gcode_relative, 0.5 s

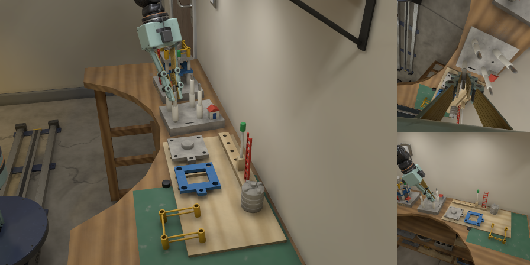R 813 -191 143, 16 -39 -91, 93 36 1, 13. Camera 662 -1455 772, 16 84 -53, 98 -19 -1

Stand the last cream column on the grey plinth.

G91 G1 X-0.5 Y0.1 Z-10.0 A0.0 B0.0 C0.0 S0.0
